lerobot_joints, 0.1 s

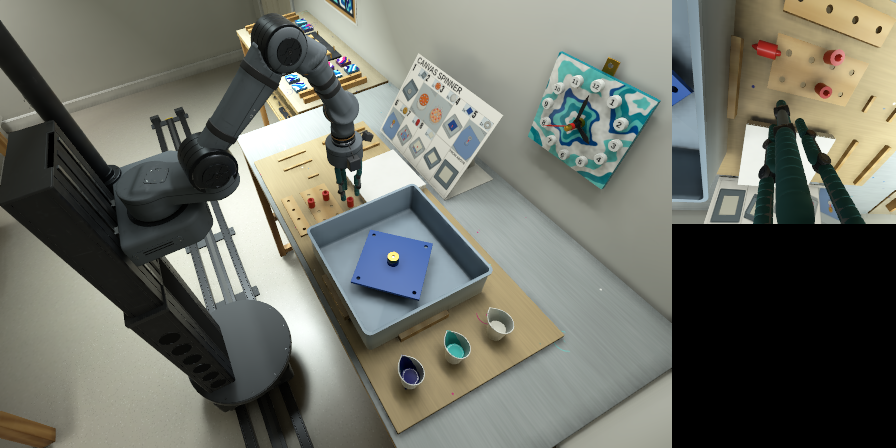R joints 23 -29 42 114 -7 27 122, 547 -22 901, 0 0 -100, -85 53 0, 37. Torso joints 830. Base. Camera 228 -768 1737, 21 60 -77, 90 -43 -9
{"j1.pos": 22.8, "j2.pos": -29.2, "j3.pos": 42.3, "j4.pos": 114.2, "j5.pos": -6.7, "j6.pos": 27.2, "j7.pos": 121.6, "grip.pos": 29, "t1.pos": 830.0, "forward.pos": 0.0, "left.pos": 0.0, "turn_left.pos": 0.0}

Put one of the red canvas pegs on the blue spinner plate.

{"j1.pos": 23.0, "j2.pos": -29.0, "j3.pos": 45.2, "j4.pos": 113.7, "j5.pos": -5.9, "j6.pos": 24.3, "j7.pos": 121.8, "grip.pos": 29, "t1.pos": 830.0, "forward.pos": 0.0, "left.pos": 0.1, "turn_left.pos": 0.0}
